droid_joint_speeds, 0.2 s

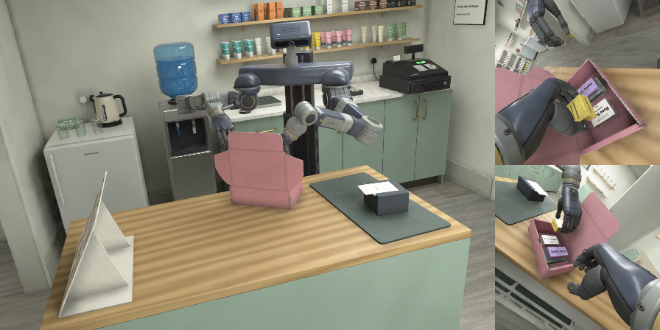R joints 70 90 -75 115 94 -54 4, 460 -161 1033, 16 14 -98, 72 66 21, 35, tips 15 22 124, 21 72 125, 4 72 126, -12 72 122, -27 74 109. L joints 28 78 -63 76 93 -81 -53, 542 51 988, 18 -1 -98, 6 100 0, 47, tips 15 -15 124, 21 -77 125, 4 -77 125, -13 -77 121, -28 -74 109. Torso joints 529. Base. Camera 1919 463 1555, -87 -34 -35, -33 94 -8

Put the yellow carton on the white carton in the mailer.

[0.00, 0.00, 0.00, 0.00, 0.00, 0.00, 0.00, 0.64, 0.000, 0.000, 0.000, 0.000, 0.000, 0.000, 0.000, 0.000, 0.000, 0.000, 0.000, 0.000, 0.000, 0.000, 0.000, 0.02, -0.09, -0.04, 0.02, -0.05, 0.04, -0.03, 0.66, 0.000, 0.000, 0.000, 0.000, 0.000, 0.000, 0.000, 0.000, 0.000, 0.000, 0.000, 0.000, 0.000, 0.000, 0.000, -0.001, 0.000, 0.000, 0.00]
